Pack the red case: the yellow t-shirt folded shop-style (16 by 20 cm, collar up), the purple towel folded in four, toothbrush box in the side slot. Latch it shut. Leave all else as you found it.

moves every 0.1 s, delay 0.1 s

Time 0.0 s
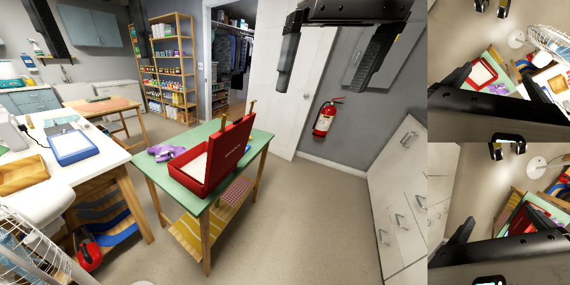C531 R541513309500600500400500497110e590478260 L460501310500600500400500497110e420472256 E499531

hold
E490503
E466509
E433518
E401526
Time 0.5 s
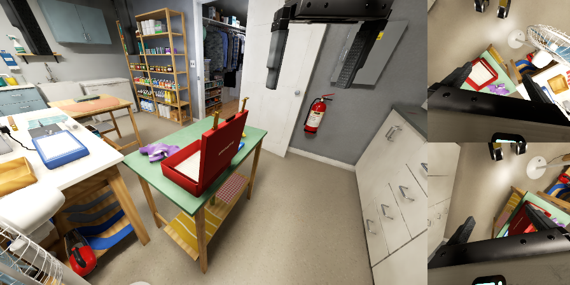C532 R535512313500600500401500490110e587478268 L454501307500600500401500489110e418471249 E494532

E380531
E374533
E386530
E412523
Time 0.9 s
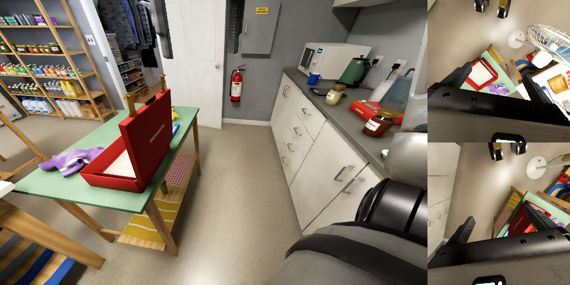C540 R489509320500600500418500443110e557475306 L421498275500600500418500443110e418469208 E465539

E448513
hold
hold
hold
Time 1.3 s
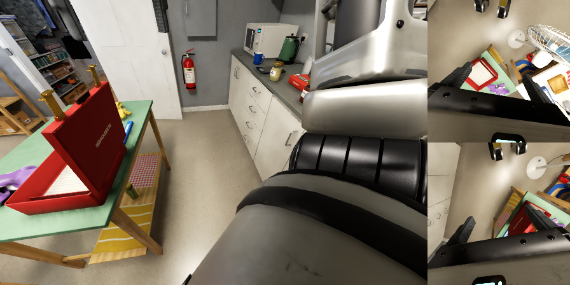C543 R468508315500600500434500425110e537473318 L412496256500600500434500425110e425467190 E451543

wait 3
E503502
E520511
E549526
E583544
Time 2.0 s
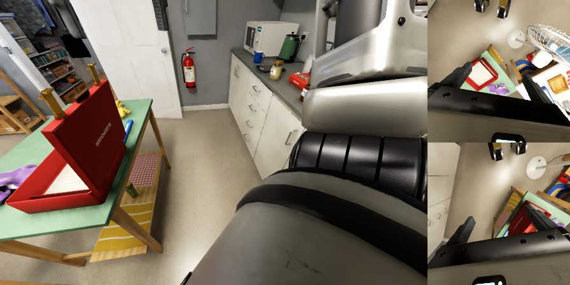C544 R470508316500600500432500426110e539473317 L413496258500600500432500426110e424467191 E453544

E610559
E625566
E624566
E607556
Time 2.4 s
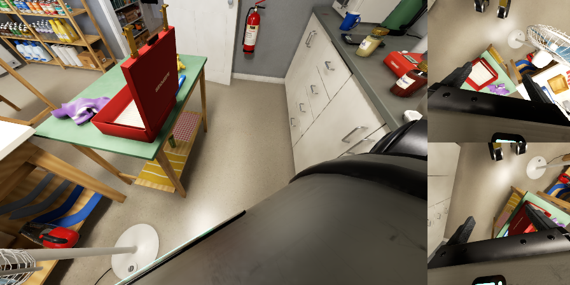C557 R508503323500600500408500461110e571469296 L432492294500600500408500460110e415463229 E477556

E576540
hold
hold
hold
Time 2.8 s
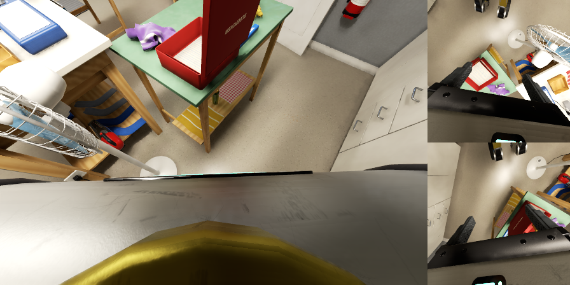C568 R542500317500600500400500498110e590465267 L461488318500600500400500498110e420459264 E499568

hold
hold
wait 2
E507495
E529478
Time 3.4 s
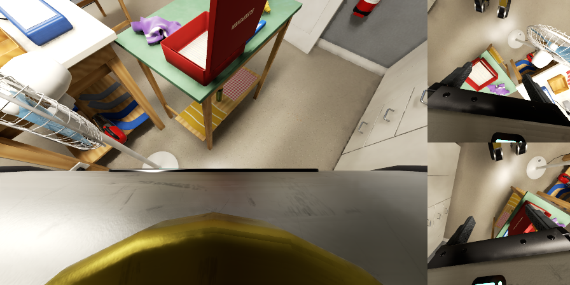C569 R544500316500600500400500500110e591465266 L462488319500600500400500500110e421459266 E500569

E561452
E592428
E612412
E614410
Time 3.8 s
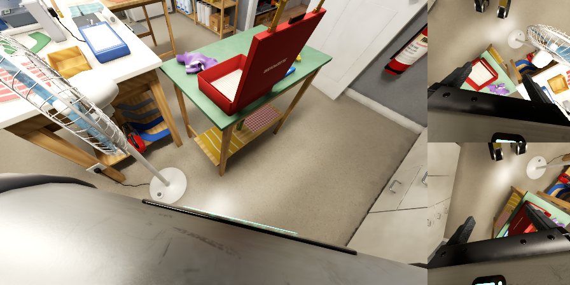C554 R568504293500600500406500533110e596470230 L492493323500600500406500533110e436464286 E520553

E598423
E566448
hold
hold
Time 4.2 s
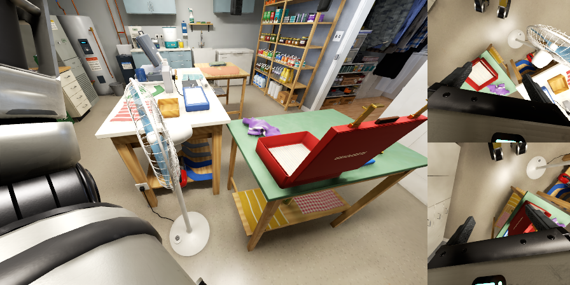C538 R585510263500600500422500563110e590475194 L523498317500600500422500563110e458469302 E539538

hold
hold
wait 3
B500500497
B500500489
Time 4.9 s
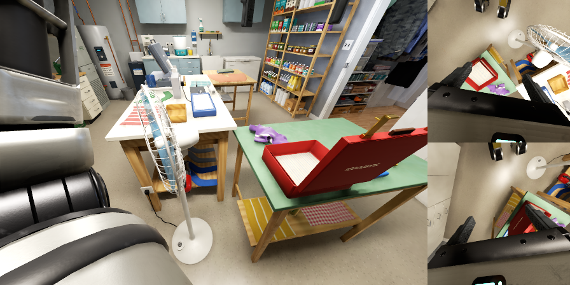C537 R585510262500600500423500564110e589475193 L525498316500600500423500564110e459469302 E540537

B500500479
B500500470
B500500461
R500500499 L501500500 B500500452
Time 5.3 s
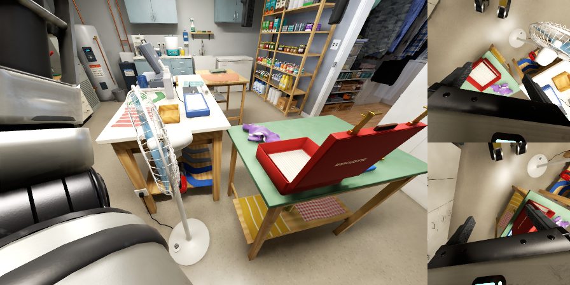C537 R585510262500600500423500564110e589475193 L525498316500600500423500564110e459469302 E540537

B500500444
R501500499 L501500499 B500500438
B500500432
B500500428
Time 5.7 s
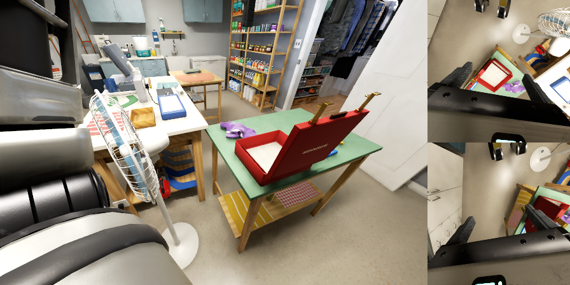C537 R585510262500600500423500564110e589476190 L525498316500600500423500564110e462469303 E540537

B500500425
B500500422
B500500421
B500500421
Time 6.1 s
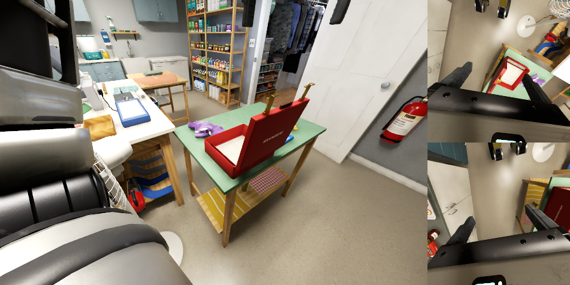C537 R585510262500600500423500564110e589476190 L525498316500600500423500564110e462469303 E540537

B500500423
L500500500 B500500426
B500500430
B500500435
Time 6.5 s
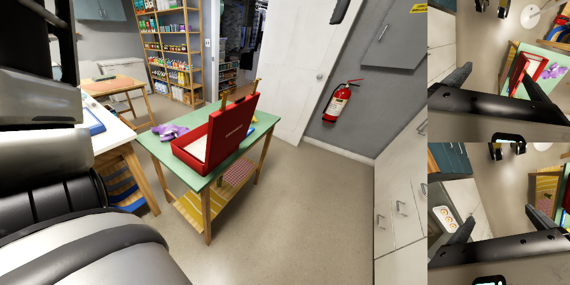C537 R585510262500600500423500564110e589476190 L525498316500600500423500564110e461469303 E540537

B500500441
B500500448
B500500456
B500500464
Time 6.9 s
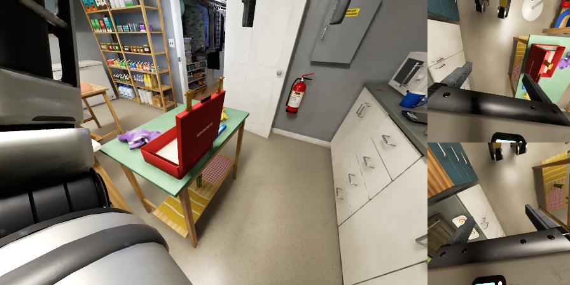C537 R585510262500600500423500564110e589476191 L525498316500600500423500564110e460469303 E540537

L499500500 B500500474
R499500501 B500500483
L499500501
L499500501 B508500499
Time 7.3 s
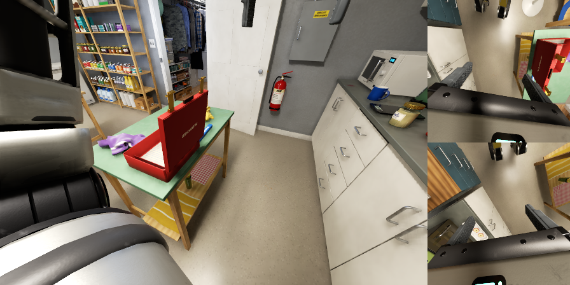C537 R585510262500600500423500564110e589476193 L525498316500600500423500564110e459469302 E540537

B522500501
B537500500
B548500499
R502501502 B553500499
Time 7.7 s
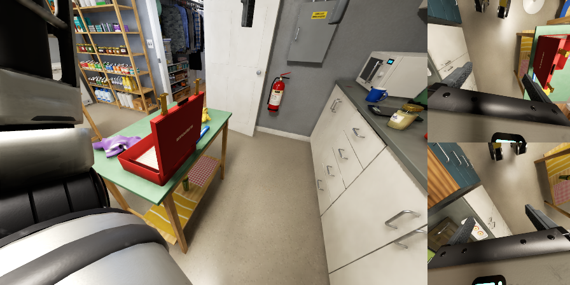C537 R585510262500600500423500564110e592476195 L525498316500600500423500564110e461469305 E540537

B551500500
B544500500
B531500500
B515500500
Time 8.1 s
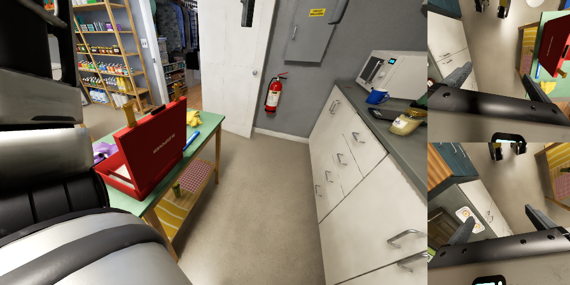C538 R585510262500600500423500564110e589475193 L525499316500600500423500564110e459469302 E540537

B506500502
B511500507
B524500513
B536501519
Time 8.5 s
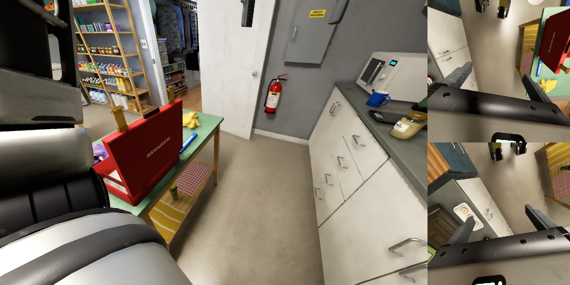C537 R585510262500600501423500564110e592476196 L525498316500600500423500564110e460470304 E540537

B547501525
B555501529
R500500501 B560502532
B563502533
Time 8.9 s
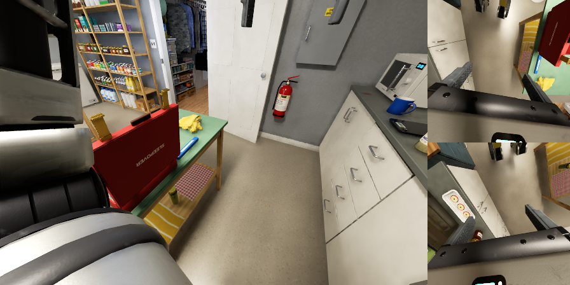C537 R585510262500600500423500564110e590476193 L525498316500600500423500564110e459469303 E540537

B564502534
L499500500 B563502534
B559502532
B553501529
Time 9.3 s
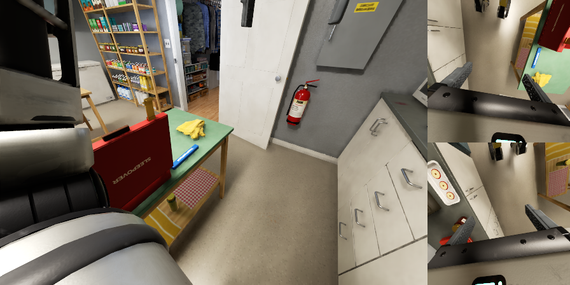C537 R585510262500600500423500564110e589475193 L525499316500600500423500564110e459469302 E540537

B546501525
B537501520
B527501514
B515500508
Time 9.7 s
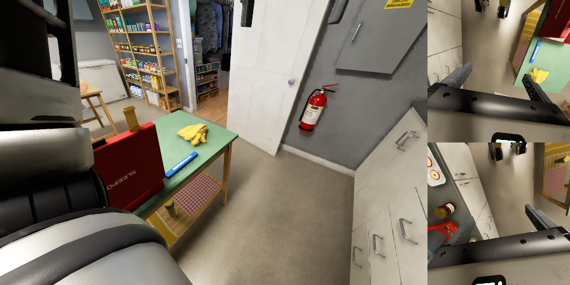C538 R585510262500600500423500564110e589475193 L525499316500600500423500564110e458469302 E540537

B506500503
B504500500
B509500499
B517500500
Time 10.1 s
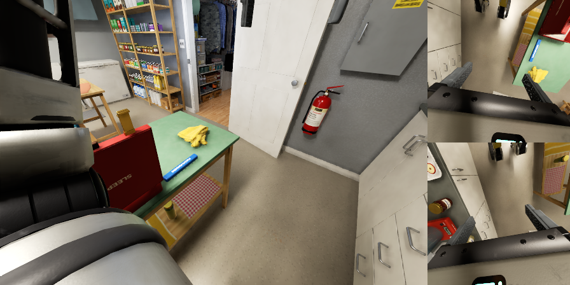C537 R585510262500600500423500564110e590476193 L525498316500600500423500564110e459470303 E540537

B525500500
B531500500
B536500500
B541500500
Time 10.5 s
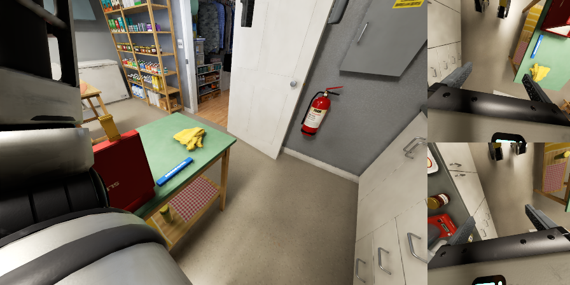C537 R585510262500600500423500564110e591475195 L525498316500600500423500564110e460469304 E540537

B546500500
B551500500
B555500500
B558500500
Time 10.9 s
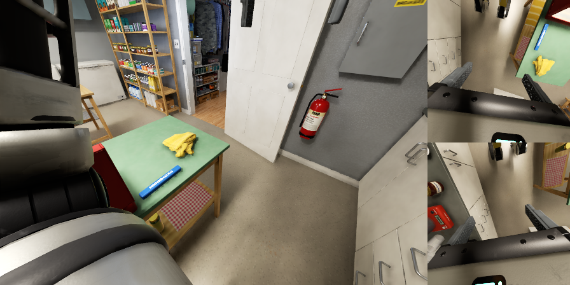C537 R585510262500600500423500564110e592475196 L525498316500600500423500564110e461469305 E540537

B562500500
R500500500 L501500500 B565500500
B567500500
B569500500
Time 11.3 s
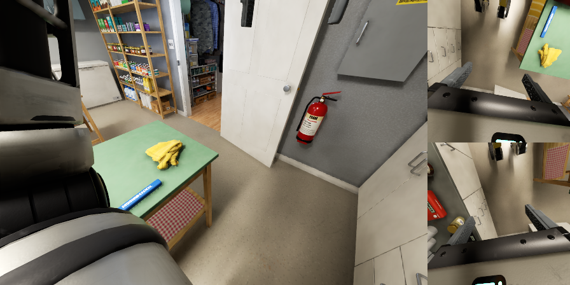C537 R585510262500600500423500564110e592475196 L525498316500600500423500564110e461469305 E540537

B571500500
B572500500
B571500500
B571500500
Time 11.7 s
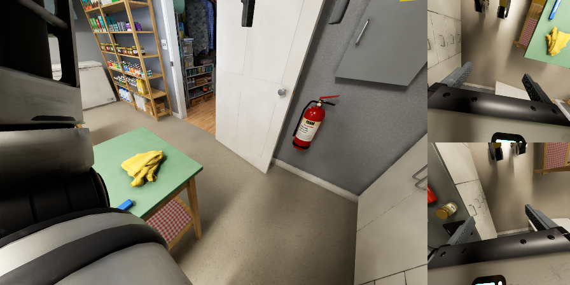C537 R585510262500600500423500564110e590475193 L525498316500600500423500564110e459469302 E540537

B570500500
B569500500
B567500500
B564500500
